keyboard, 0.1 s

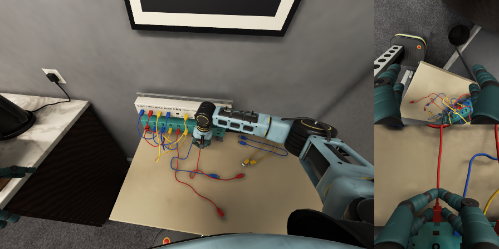R 71 594 371, 1 100 5, -99 0 13, 0, tips 19 -3 131, 19 7 132, -19 14 130, -19 -12 130. L -474 427 97, 25 96 9, -33 -1 94, 112, tips 19 66 131, 19 -66 131, -19 -66 131, -19 66 131. Base. Camera 1447, 0 77 63, 100 0 0

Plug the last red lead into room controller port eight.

R> d1 r2 w3 k1
